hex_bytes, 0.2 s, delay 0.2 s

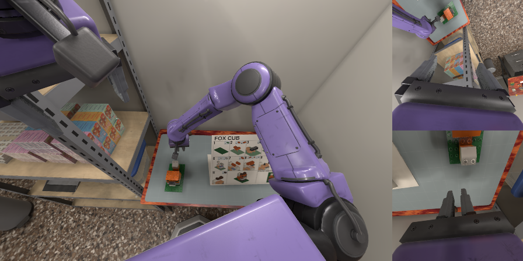R -84 626 378, -2 99 17, -100 0 -8, 19. L -168 138 159, -22 96 20, -69 -1 -73, 94. Base. Camera 757, 0 78 63, 100 0 0

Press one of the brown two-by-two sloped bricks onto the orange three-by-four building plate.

60D72698F7D273273ECCB800800800800800800000800800800
